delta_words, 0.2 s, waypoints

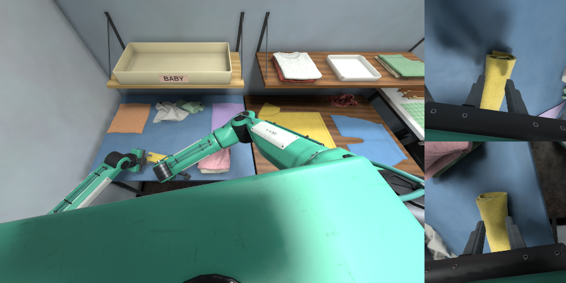R -193 745 279, 0 89 45, -22 44 -87, 34. L -360 747 316, 19 88 43, 18 -46 87, 34. Base. Camera 807, 0 87 50, 100 0 0

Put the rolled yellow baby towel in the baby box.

R left 3 up 3 away 3 tipnear 8 tipleft 1 L right 3 up 2 away 2 tipnear 8 cw 1 tipleft 1 B500500500
